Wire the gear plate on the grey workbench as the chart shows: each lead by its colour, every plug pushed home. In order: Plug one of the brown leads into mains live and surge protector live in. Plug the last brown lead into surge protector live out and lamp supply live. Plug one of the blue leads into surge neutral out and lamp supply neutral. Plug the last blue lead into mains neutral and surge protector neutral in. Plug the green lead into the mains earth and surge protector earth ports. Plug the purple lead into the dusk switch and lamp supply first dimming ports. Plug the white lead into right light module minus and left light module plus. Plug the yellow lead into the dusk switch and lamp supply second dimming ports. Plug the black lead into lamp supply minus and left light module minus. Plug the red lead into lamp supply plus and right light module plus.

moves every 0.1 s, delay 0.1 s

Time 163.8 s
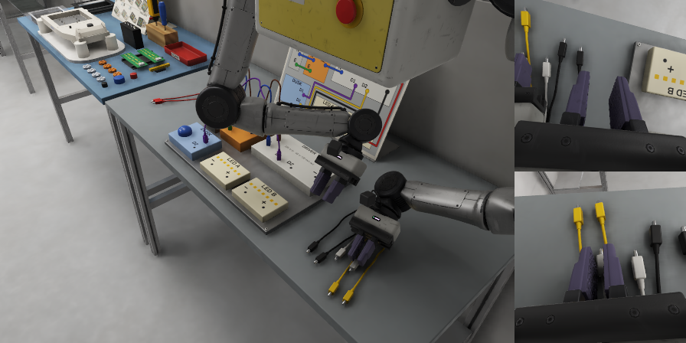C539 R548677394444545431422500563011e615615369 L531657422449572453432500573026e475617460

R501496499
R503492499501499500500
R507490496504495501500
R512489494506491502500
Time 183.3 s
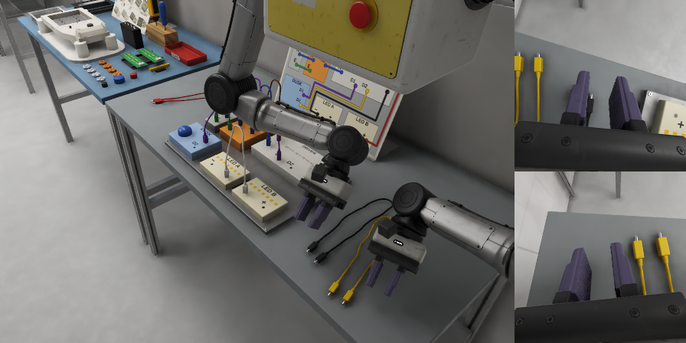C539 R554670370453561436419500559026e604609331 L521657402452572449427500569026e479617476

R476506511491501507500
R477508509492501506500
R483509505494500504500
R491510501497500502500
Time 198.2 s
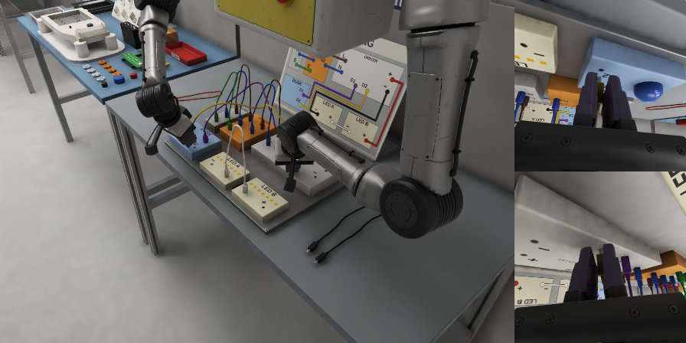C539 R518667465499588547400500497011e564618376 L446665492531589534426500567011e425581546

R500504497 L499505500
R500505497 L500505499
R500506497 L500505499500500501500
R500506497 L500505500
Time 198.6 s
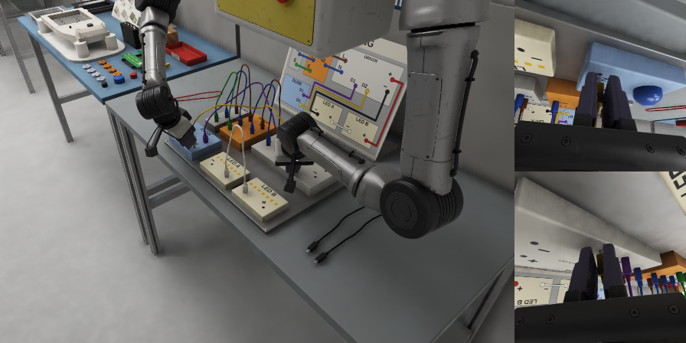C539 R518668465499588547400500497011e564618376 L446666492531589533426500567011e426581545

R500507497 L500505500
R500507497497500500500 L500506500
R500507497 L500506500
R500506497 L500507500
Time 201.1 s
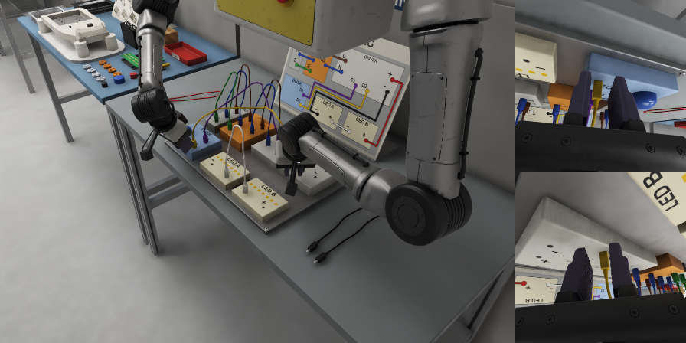C539 R518664457499590544400500497023e564616371 L443666488530589533426500568023e425582543

R481483468492509501500e478491480 L490483478497502503500
R473486467488513501497e466491484 L495483474494504506497
R468488467485516502500e457490487 L501484470491506509500
R466490466483518503500e455488488 L506486466489508512500
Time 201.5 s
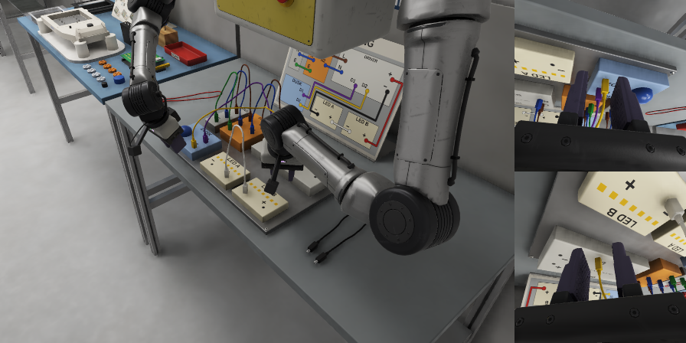C539 R509657443503595531401499513029e555612362 L439659478525593526429500571029e422582540

R466491466483519504507e457485488 L511489464488509514507
R466492466484518505500e461483488 L513490464487509515500e510516493
R466492465484518506500e466481487 L514490463487509516500e513520490
R467492466485518507500 L513490463488509516500e513523485
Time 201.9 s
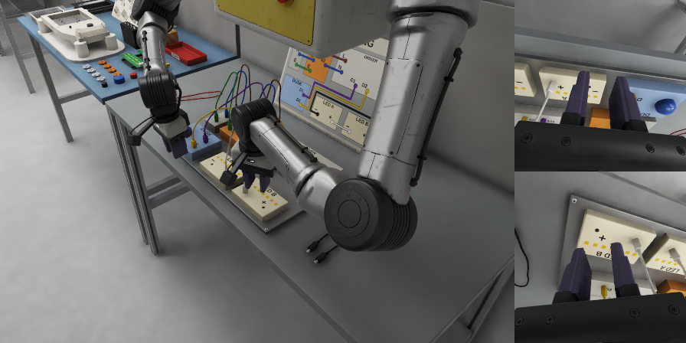C539 R494653427502600505408499540026e537605356 L444654462506600505440500580026e425586538

R469492467486517508500 L512491466490508515500e513524482
R472493470488515508500 L510493471492507513500e513522482
R479495478491511507500 L508495480494505509500
R487497486494507505500 L505497488497503506500
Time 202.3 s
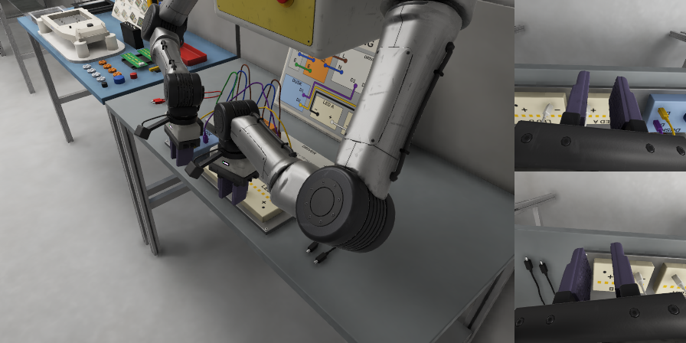C539 R481650413489599487421500562026e526597349 L449650448485598491449500586026e430596530

R494499494497504502500 L503499495
hold
hold
hold
hold
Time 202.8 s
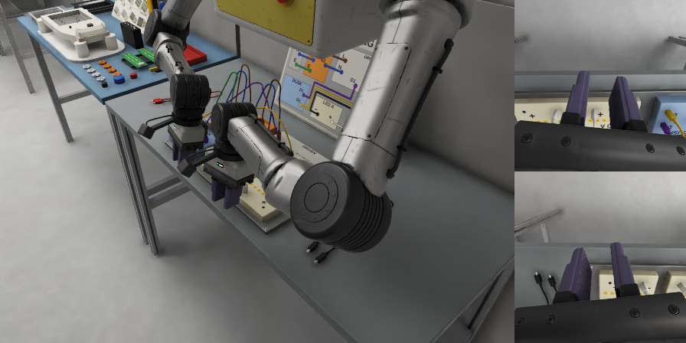C539 R479649411486598483424500566026e524594347 L450649446481598490451500587026e432599528

hold
L499501500
hold
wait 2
L500500501 B500496500
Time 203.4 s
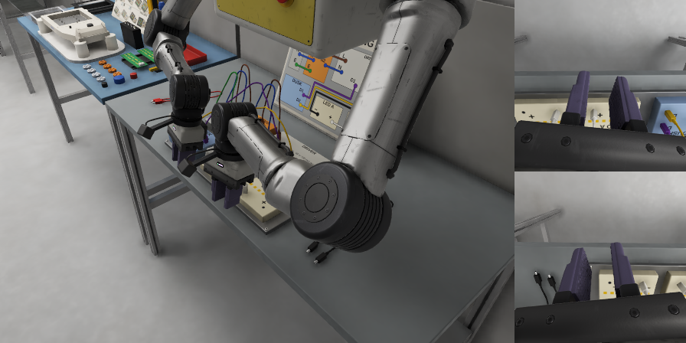C539 R479649411486598483424500565026e524594347 L450650446481598490451500587026e432599528

B500483500
B500468500
R503500496500500500500 B500458500
B500458499
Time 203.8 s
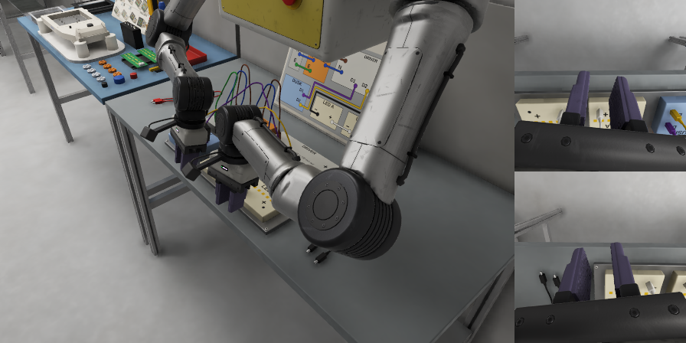C539 R482649406486598483424500565026e528594342 L454649441481598490451499587026e436599523

B500468499
B500484500
hold
hold
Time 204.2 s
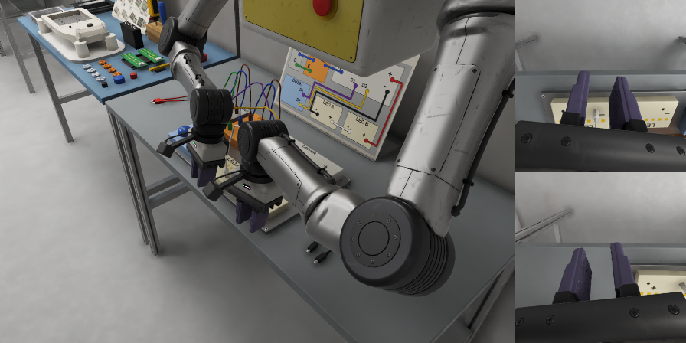C539 R492649394486598483425500566026e537594331 L464650429482598490451500587026e446599512

hold
hold
hold
hold
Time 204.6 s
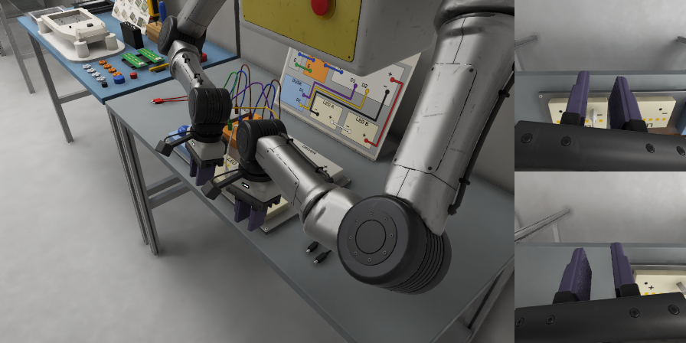C539 R491649395485598484425500566026e537594331 L463650430481598490451500587026e445599512

R506502500498501502500 L506501500499499501500
R515505499495502504500 L514502498498498503500
R527509498492502507500 L526503497496497506500
R536512496489503510500 L535504497494496509500
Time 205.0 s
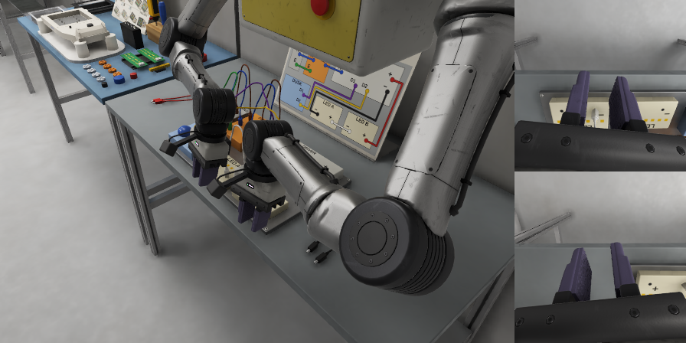C539 R494650395482596480426500567026e538595331 L466650430480597488450500586026e447600512

R543514496487504512500 L542505496493495511500
R545515497487505513500 L544506496493494511500e531520495
R545516496487505513500 L545506496493494511500
R544516496487505514500 L545506496492494511500
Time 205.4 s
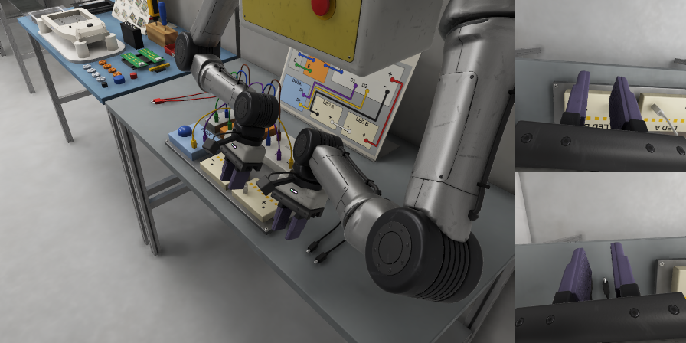C539 R512656394465587465430500571026e547599332 L483652428466591477443500582026e457608510

R542516496488504513500 L544506496492494511500
R539517496490504512500 L543506496492495511500
R534518496492503510500 L541506496492495510500
R529517496493502508500e527510509 L537506496492495508500
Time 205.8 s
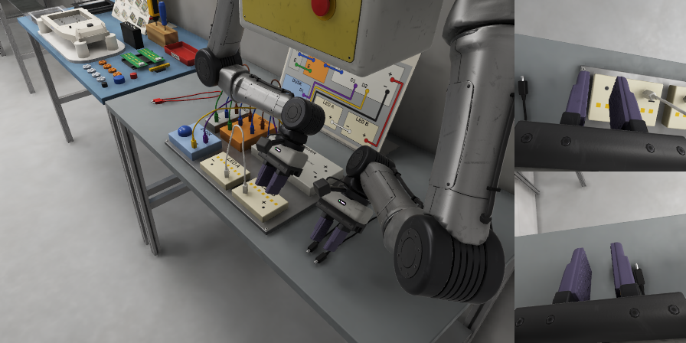C539 R529662392448573455434500575026e557605336 L500654427456582465437500578026e471615506

R520513498495502505500e527507506 L527504498494496506500
R513509499498501502500e518504504 L517502499497497504500
R505504499499500501500e508502501 L507501499499499502500
Re503501500
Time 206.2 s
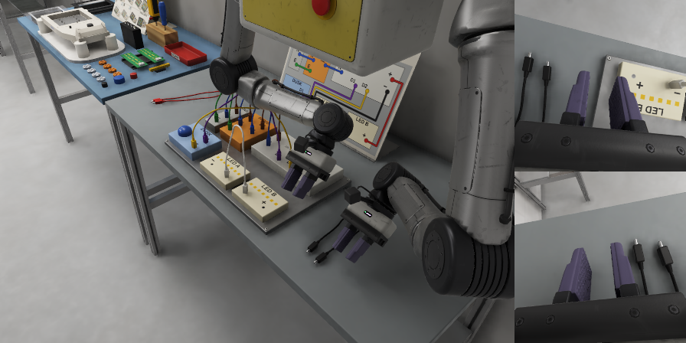C539 R541669391439562451437500578026e567608339 L515657426449572453432500573026e480617504

hold
hold
hold
R496501504499500502500
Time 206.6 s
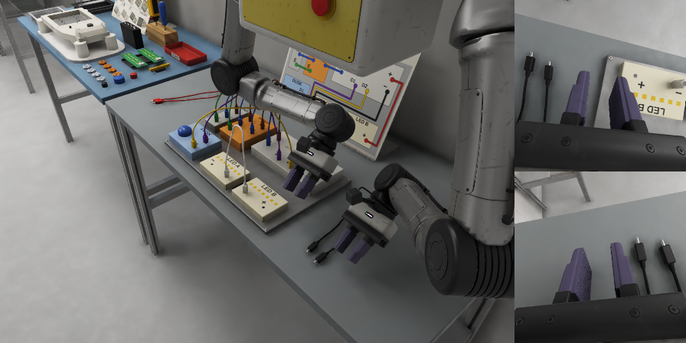C539 R541670391439562450437500578026e568608339 L516657426449572453432500573026e480618503

R491503508497500504500e503507512
R484505515495500507500e509512521
R480507518493499509500e510515528
R482508516494499508500e509514527
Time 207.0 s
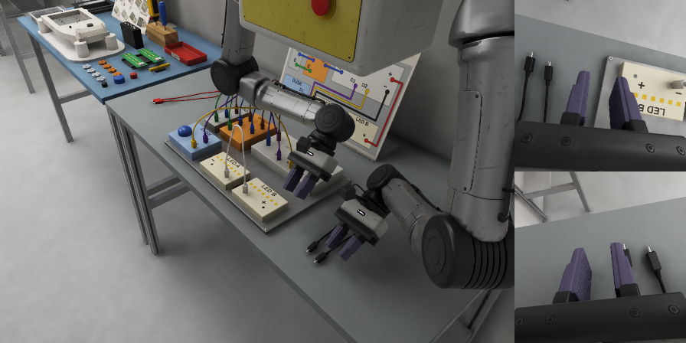C539 R536671395435554447437500577026e569611344 L516657426449572453432500573026e480618503

R486509511495500505500e508510521
R492511505497500503500e505505514
R497511501
R499508499
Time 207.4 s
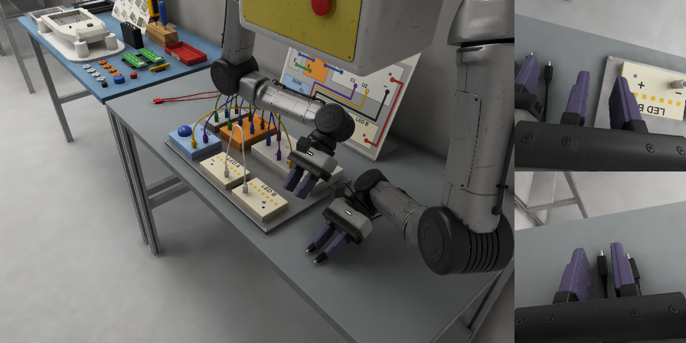C539 R530676399432545443436500577026e572616354 L516657426449572453432500573026e480618503

R500505499
R500503500
hold
hold
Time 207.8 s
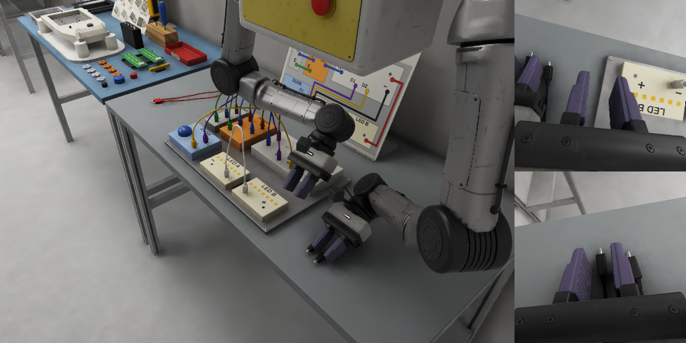C539 R530678399432545443436500577026e572616355 L516657426449572453432500573026e480618503

R500500500500500500474
hold
hold
hold
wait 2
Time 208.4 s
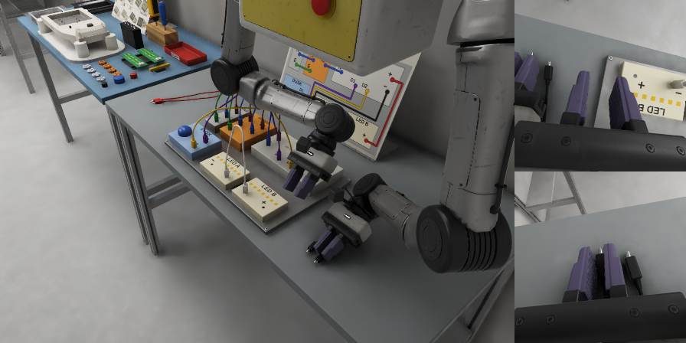C539 R530678399432545443436500577012e572616355 L516657426449572453432500573026e480618503

R500499500
R501496499
R503492497501499500500e510498495
R508489493504496500500e522497492
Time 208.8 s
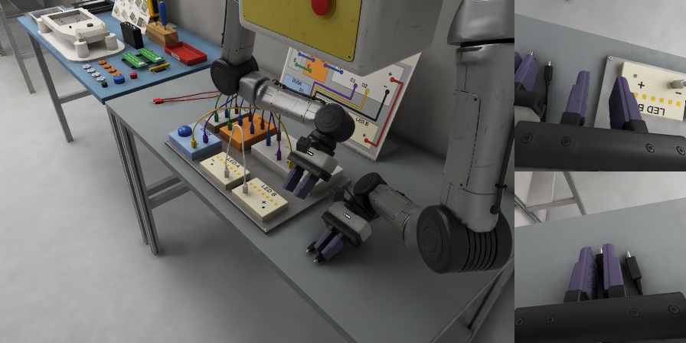C539 R530677399432545443436500577011e572616355 L516657426449572453432500573026e480618503

R515488488506492500500e530495490 L501501500
R521490483508489502500e534492490 L501504498499499501500
R525494480509487503500e532490489 L502507495498499501500
R528497481510486503500 L504513491496499503500
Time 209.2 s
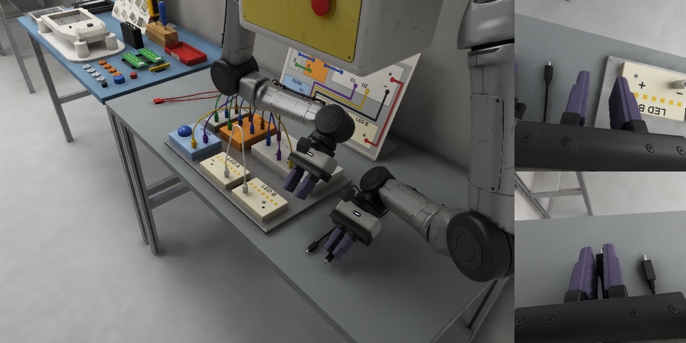C539 R536672394438550440428493569011e584614351 L516657425449572452432500573026e480618503

R529497482510485503500 L505519488496498504500
R528498484509485503500 L506521487496497505500
R526499487509487503500 L506520488495497505500
R519499491506491503500 L504515491496498503500
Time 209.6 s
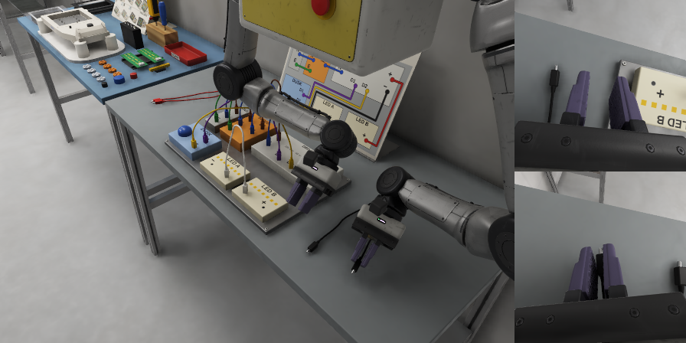C539 R549671386449557435415480549011e596609346 L518665421446566447430500571026e483619499

R512499494504494501500 L502510494498498502500
R505499498 L501505498
R501500500500499500500
hold
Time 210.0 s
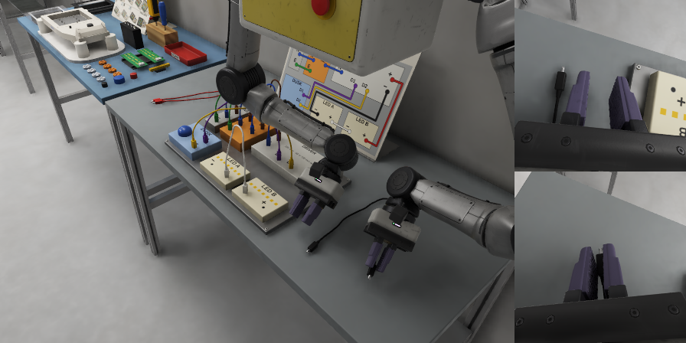C539 R555671383454560435411475539011e600607344 L519670418445561443428500569026e484620495

R500500500
hold
hold
L503501495498500501500
L507502490496500503500
